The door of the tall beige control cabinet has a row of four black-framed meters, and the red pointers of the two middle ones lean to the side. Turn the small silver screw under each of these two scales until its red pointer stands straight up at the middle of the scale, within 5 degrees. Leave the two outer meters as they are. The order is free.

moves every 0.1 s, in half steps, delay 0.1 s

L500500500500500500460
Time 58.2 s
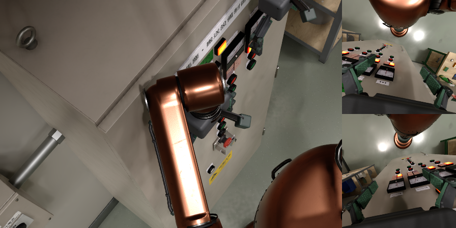C569 R540790405500600500437500422138e616767398 L498790341500600500438500422138e502763262

L501502502506500509460e497502488
L503504507516500519460e492504471
L508506514526500533460e486506456
L512508519531500539460e484510450
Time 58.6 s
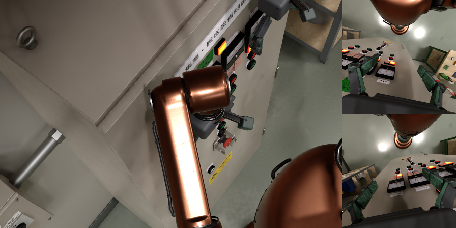C569 R540790406500600500437500422138e616767398 L498791342494600504438500422120e502763261

L515510522534500542460e482510455
L518512527534500542460e481512463
L519512531534502540460e480512471
L521514535534502540460e482510483
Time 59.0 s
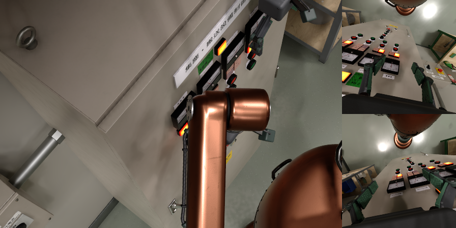C569 R540790405500600500437500422138e616767398 L500793345472593522438500422084e499764253

L521516537534500540460e484508493
L524516538534500540460e486506502
L527518539534500540460e488504513
L527518541532502541466e490502523
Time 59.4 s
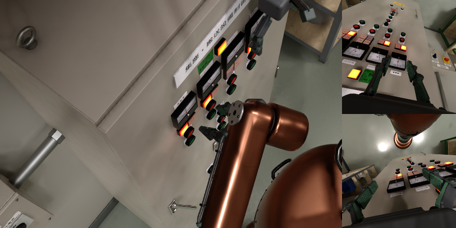C569 R540790405500600500437500422138e616767398 L504795351452579538438500422048e496766251

L528520543532502541500e492500533
L528518543534500540500e496498545
L527518541534500540500e500496554
L527518541534500540500e505496565
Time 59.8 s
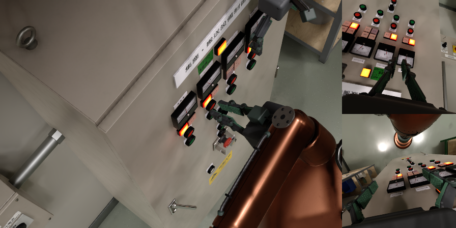C569 R540790405500600500437500422138e616767398 L508799359434555552438500422018e495766258

L527516539534502540500e515492565
L526516537534502542500e535486559
L525514535534500542500e556480553
L525514531532500543500e571478553
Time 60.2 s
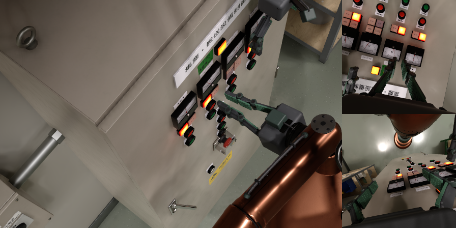C569 R540790405500600500437500422138e616767398 L512801364426531560437500422018e497765266

L522512528528500538500e570480551
L520510522524500531500
L514508518517500521500
L507506512512500513500
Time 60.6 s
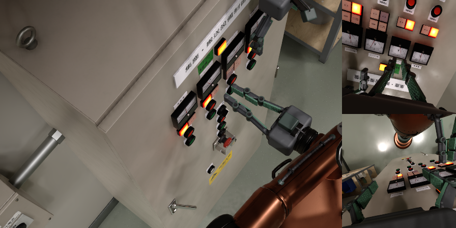C569 R540790405500600500437500422138e616767398 L516803369422504562437500422018e510761276

L502504506
hold
hold
hold
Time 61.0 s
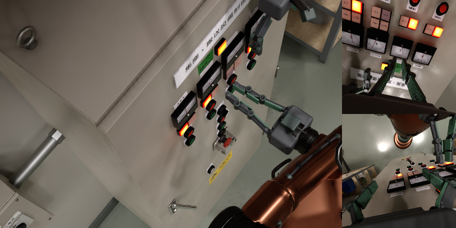C569 R540790405500600500437500422138e616767398 L516804370422500563437500422018e512761278

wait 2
L495514504511500491500
L487530510521500483500
L474552521531500476500
L461564531534500473500
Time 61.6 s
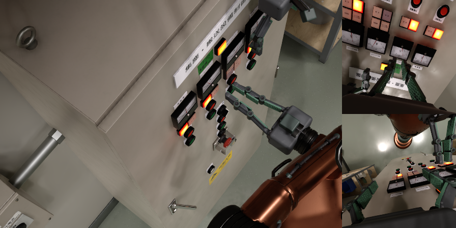C569 R540790405500600500437500422138e616767398 L516805371422500563438506422018e512761279

L454558536536500472500
L455542533534500473500
L465522525524500479500
L474510517
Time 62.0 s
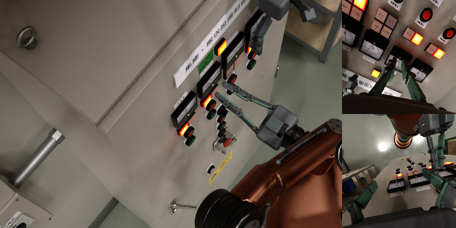C569 R540790406500600500437500422138e616767398 L509815376422500562440530426018e507765288

L483502511505500496500
L489500509
hold
hold
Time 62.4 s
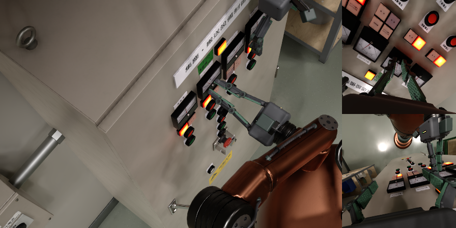C569 R540790405500600500437500422138e616767398 L506816378422500562442537427018e504766290

hold
hold
L498500501500500500491
L498500501500500500491
L498500501500500500491
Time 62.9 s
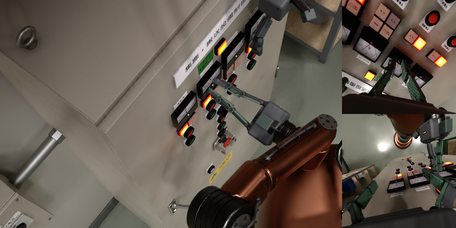C569 R540790405500600500437500422138e616767398 L505816379422500562442537428012e504766290

L498500501500500500488
hold
hold
hold
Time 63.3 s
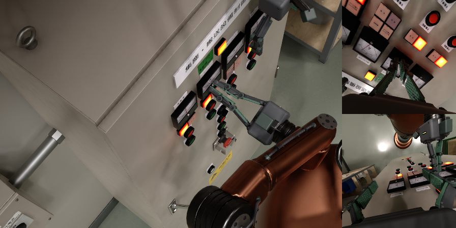C569 R540790405500600500437500422138e616767398 L505816379422500562442537428007e504766290

hold
hold
hold
L499500498495500504500
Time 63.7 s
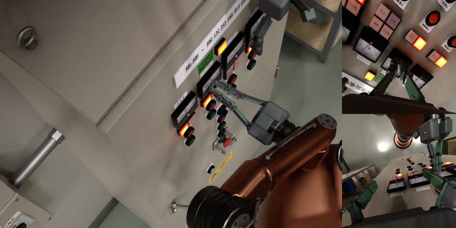C569 R540790405500600500437500422138e616767398 L505816379422500562442537428007e504766290

L499500498487500510500
L499500498477500518500
L499500498470500523500e518490491
L499500498469500525500
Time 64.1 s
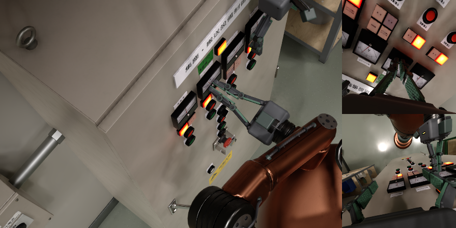C569 R540790405500600500437500422138e616767398 L505816379422500562440526424007e505766289

L499500498469500525500
L499500498470500523500
L499500498477500518500
L499500498484500513500
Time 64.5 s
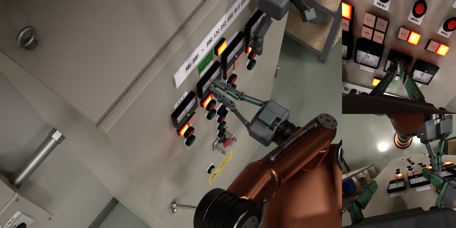C569 R540790405500600500437500422138e616767398 L505816379422500562438505422007e508764288

hold
L501500497497500503511
L501500497498500501500
hold
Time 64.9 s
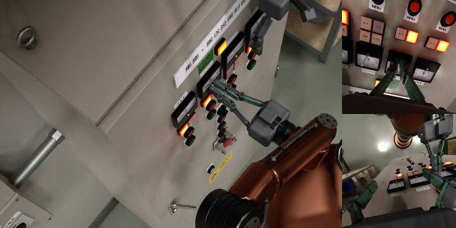C569 R540790405500600500437500422138e616767398 L505816379422500562438500422008e508764288

L500498500
hold
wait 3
L507500495493500505500
L516500491487500512500
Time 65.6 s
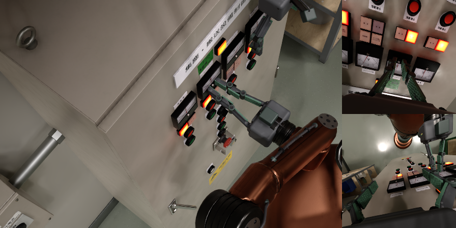C569 R540790405500600500437500422138e616767398 L506816379422500562438500422018e508764288

L531500496481500516500
L546500507479500517500
L563500533479500517500
L571500558479500517500
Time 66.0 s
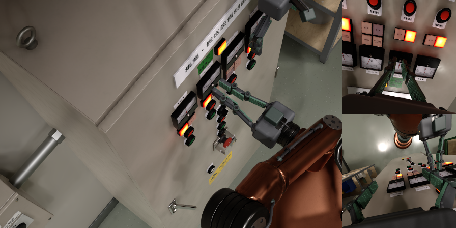C569 R540790405500600500437500422138e616767398 L510816379422500562438487423018e514763290

L571500579479500517500
L562500589478500515500
L541500580479500517500
L518500562479500517500
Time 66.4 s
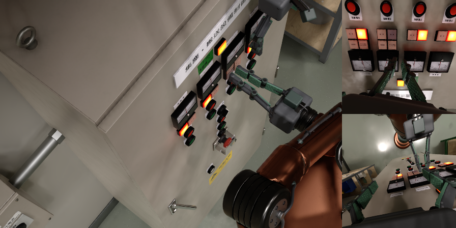C569 R540790406500600500437500422138e616767398 L521816391421500562440472425018e525765301

L499500539
L488498524491502506500
L486500514
L489498509
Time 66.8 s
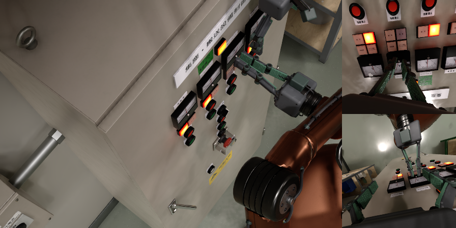C569 R540790405500600500437500422138e616767398 L522816398421500562443463427018e526766304

L493500505
hold
hold
hold
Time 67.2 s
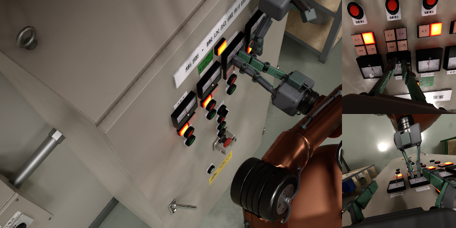C569 R540790405500600500437500422138e616767398 L521816398422500562442462428018e525766304

L496500501500500500491
L496500501500500500491
L496500501500500500491
L496500501500500500488
hold
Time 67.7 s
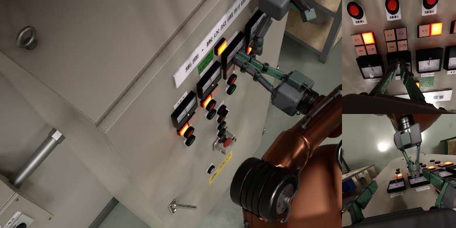C569 R540790405500600500437500422138e616767398 L521816398422500562442462428008e525766304

hold
hold
hold
L498500501502500499500
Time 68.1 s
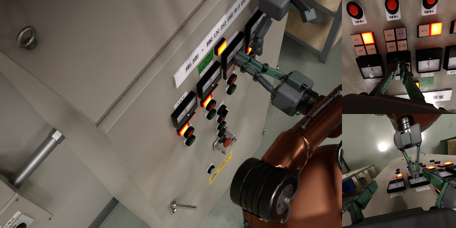C569 R540790405500600500437500422138e616767398 L521816398422500562442462428007e525766304

L498500501510500492500
L498500501518500486500e500502500
L499500503526500479500
L499500503531500476500
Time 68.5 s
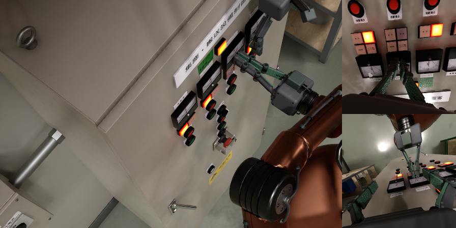C569 R540790405500600500437500422138e616767398 L521816398422500562441469426007e525767304

L499500503533500474500
L499500503533500474500
L499500503528500478500
L498500501521500483500
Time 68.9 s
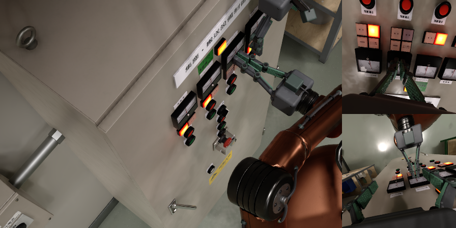C569 R540790405500600500437500422138e616767398 L521816398422500562438488422007e523767305

L500500500
L500500500507500495511
L502500499
hold
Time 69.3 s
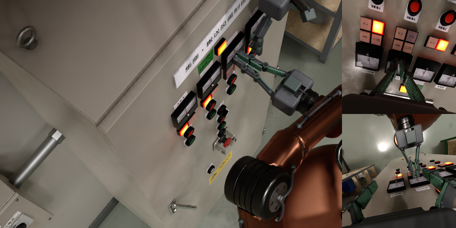C569 R540790405500600500437500422138e616767398 L521816398422500562438499422007e522768305

hold
hold
hold
L506500493
L516500487500500500540
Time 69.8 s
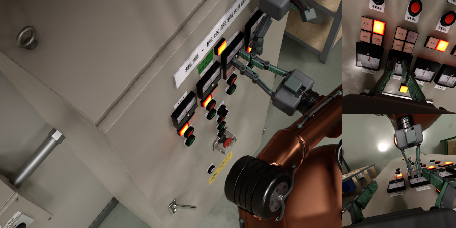C569 R540790405500600500437500422138e616767398 L521816398422500562438500422018e523768305

L531500475500500500540
L545500462500500500540
L565500448500500500540
L579498438500500500540
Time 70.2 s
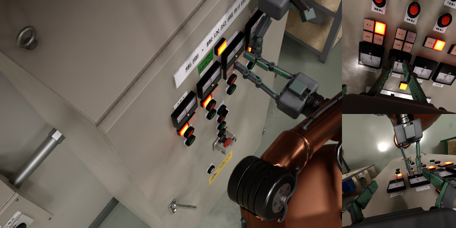C569 R540790406500600500437500422138e616767398 L525816396422500562438500422031e525767304

L581500435500500500540
L574500442500500500540
L557500453500498500540
L540500466500498500540
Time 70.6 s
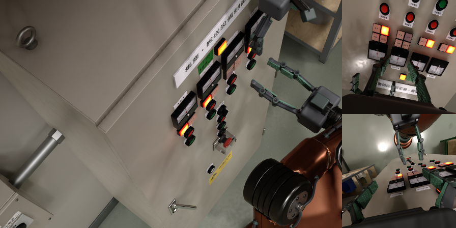C569 R540790405500600500437500422138e616767398 L537816386422500563437500422066e533765302

L522500480500498500540
L509500490500500500540
L503500497500500500540
L500500500500500500536
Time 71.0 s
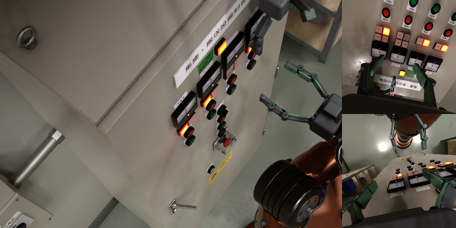C569 R540790405500600500437500422138e616767398 L543816381422500562438500422102e537764301

L500500500
hold
hold
hold
